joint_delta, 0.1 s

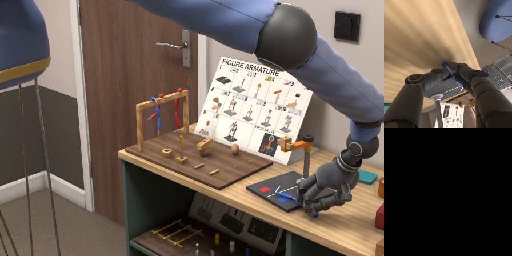R joints 33 70 -64 71 -51 23 -46, 619 -654 33, 15 49 -86, -69 67 27, 4, tips 0 -8 176, 15 9 180, -15 27 178. Torso joints 921. Base. Camera -769 -1289 825, 75 56 -35, 60 -80 -1

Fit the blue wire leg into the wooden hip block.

R500500500500500500500496t500503497i500498499m500500500 B500500500
